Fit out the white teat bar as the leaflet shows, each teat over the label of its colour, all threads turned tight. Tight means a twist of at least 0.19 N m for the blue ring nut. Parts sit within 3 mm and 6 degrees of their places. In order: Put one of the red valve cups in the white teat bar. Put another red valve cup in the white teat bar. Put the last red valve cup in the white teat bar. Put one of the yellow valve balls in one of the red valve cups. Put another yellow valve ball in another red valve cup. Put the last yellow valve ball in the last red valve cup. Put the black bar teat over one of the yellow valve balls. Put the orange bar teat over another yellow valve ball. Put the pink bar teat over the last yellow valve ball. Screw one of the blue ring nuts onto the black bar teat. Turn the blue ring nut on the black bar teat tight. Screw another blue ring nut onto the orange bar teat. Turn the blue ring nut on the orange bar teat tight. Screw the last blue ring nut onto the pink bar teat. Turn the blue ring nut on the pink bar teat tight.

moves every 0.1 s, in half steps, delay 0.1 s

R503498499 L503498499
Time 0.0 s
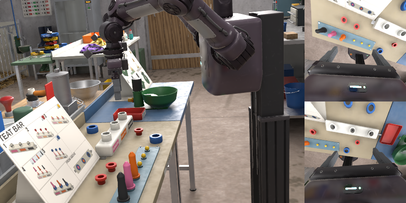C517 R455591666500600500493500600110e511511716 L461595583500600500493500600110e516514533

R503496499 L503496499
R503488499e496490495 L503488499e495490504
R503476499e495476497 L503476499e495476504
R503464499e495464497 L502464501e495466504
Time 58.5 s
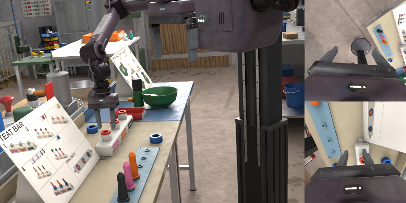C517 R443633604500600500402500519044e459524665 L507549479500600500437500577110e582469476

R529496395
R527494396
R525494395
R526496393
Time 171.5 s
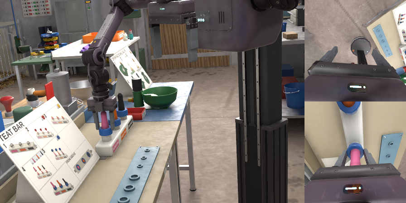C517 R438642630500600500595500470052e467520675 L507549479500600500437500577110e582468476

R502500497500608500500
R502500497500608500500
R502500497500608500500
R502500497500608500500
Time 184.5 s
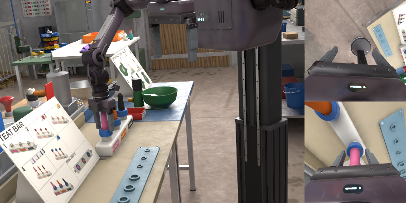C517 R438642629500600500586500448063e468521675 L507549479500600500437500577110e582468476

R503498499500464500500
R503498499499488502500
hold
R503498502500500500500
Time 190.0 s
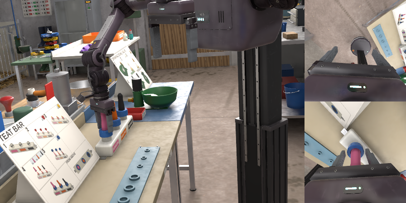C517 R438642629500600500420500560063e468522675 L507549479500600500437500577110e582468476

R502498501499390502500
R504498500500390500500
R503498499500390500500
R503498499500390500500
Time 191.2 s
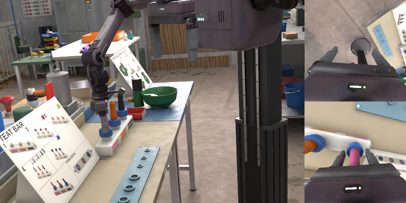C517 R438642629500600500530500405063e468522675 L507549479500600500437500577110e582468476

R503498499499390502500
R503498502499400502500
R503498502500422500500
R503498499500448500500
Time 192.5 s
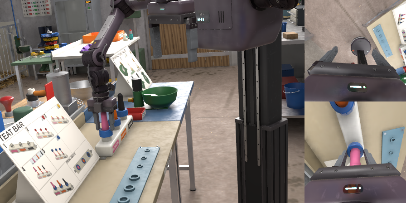C517 R438642629500600500595500469052e468521675 L507549479500600500437500577110e582468476

hold
R503498499500512500492
R503498499500536500500
R503498499500562500500
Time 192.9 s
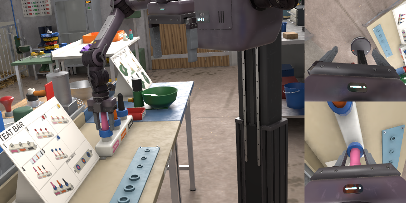C517 R438642629500600500592500462051e468522675 L507549479500600500437500577110e582468476

R503498499500584500500
R503498499500598500500
R503498499500602500500
R503498499500604500500
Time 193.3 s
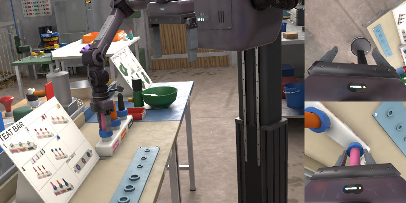C517 R438643629500600500541500409051e468522675 L507549479500600500437500577110e582468476

R503498499500604500500
R503498499500602500500
R503498499500602500500
R503498499500604500500
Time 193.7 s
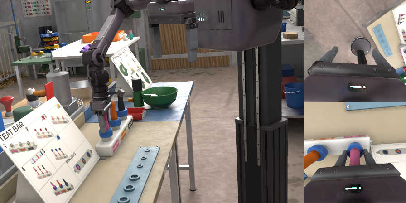C517 R438643629500600500465500406051e468522675 L507549479500600500437500577110e582468476

R503498499500604500500
R503498499500602500500
R503498499500602500500
R503498499500604500500
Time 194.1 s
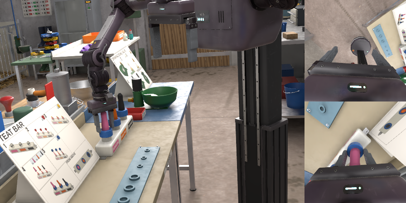C517 R438643629500600500413500450051e468522675 L507549479500600500437500577110e582468476

R503498499500604500500
R503498499500604500500
R504498498500602500500
R504498498500602500500
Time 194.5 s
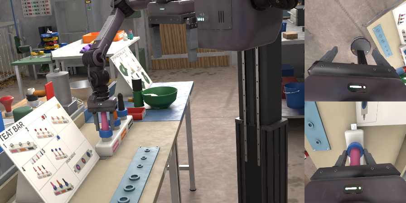C517 R438643629500600500407500536052e468522675 L507549479500600500437500577110e582468476

R503498499500604500500
R503498499500604500500
R503498499500604500500
R503500499500598500500
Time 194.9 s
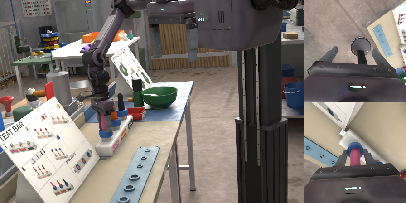C517 R438643629500600500451500587052e468522675 L507549479500600500437500577110e582468476

R503500499500584500500
R503500499500568500500
R503500499500550500500
R503500499500534500500
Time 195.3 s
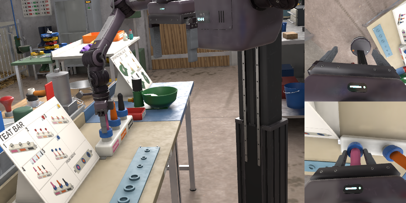C517 R438643629500600500508500600052e468522675 L507549479500600500437500577110e582468476

R501500498500520500500
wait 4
R504500498500502500514
hold
hold
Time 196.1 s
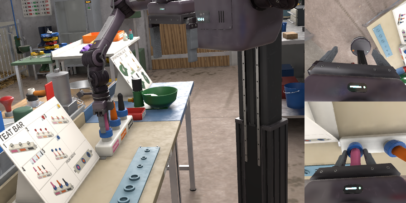C517 R438643629500600500516500599051e468522675 L507549479500600500437500577110e582468476

hold
hold
hold
R503490502
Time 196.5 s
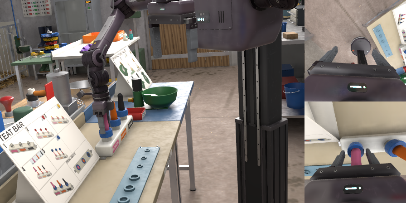C517 R438643629500600500516500599065e468523675 L507549479500600500437500577110e582468476

R503470502
R502444501
R503418499
R506400499
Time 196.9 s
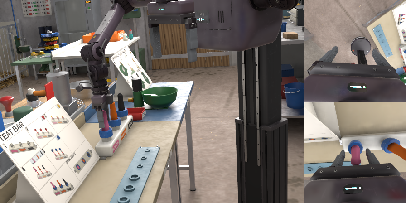C517 R438632629500600500517500599065e470514677 L507549479500600500437500577110e582468476

R510392499e523434512
R527398496e531438515
R559420490
R585448486
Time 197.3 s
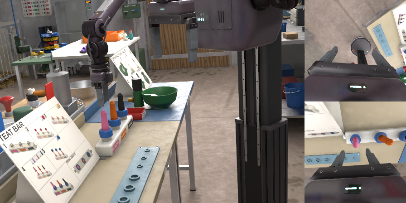C517 R444611628500600500517500599065e476498680 L507549479500600500437500577110e582468476

R599472483
R595486482
R571492486
R543496492
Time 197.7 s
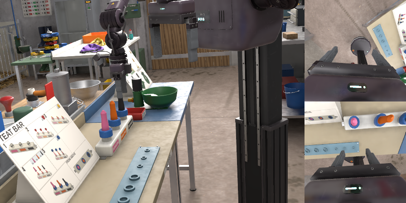C517 R461606625500600500516500599065e480492680 L507549479500600500437500577110e582468476

R521498497
hold
hold
hold
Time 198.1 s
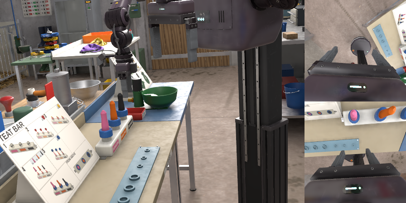C517 R465606624500600500517500599065e481491680 L507549479500600500437500577110e581468476

hold
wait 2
R503500502
hold
hold
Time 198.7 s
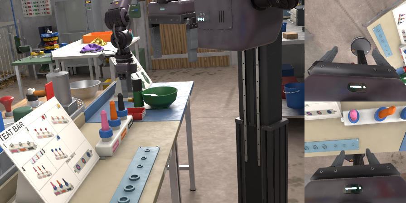C517 R465606624500600500516500599065e481491680 L507549479500600500437500577110e582468476

hold
hold
hold
hold
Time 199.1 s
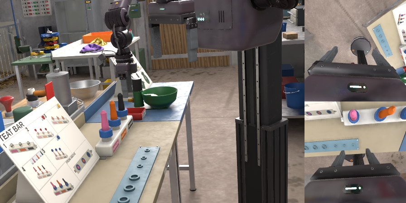C517 R465606624500600500516500599065e481491680 L507549479500600500437500577110e582468476

hold
hold
hold
hold
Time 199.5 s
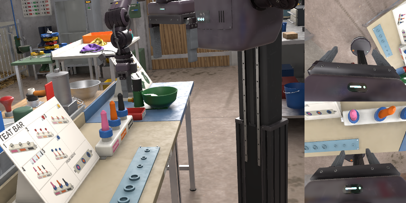C517 R465606624500600500516500599065e481491680 L507549479500600500437500577110e582468476

done
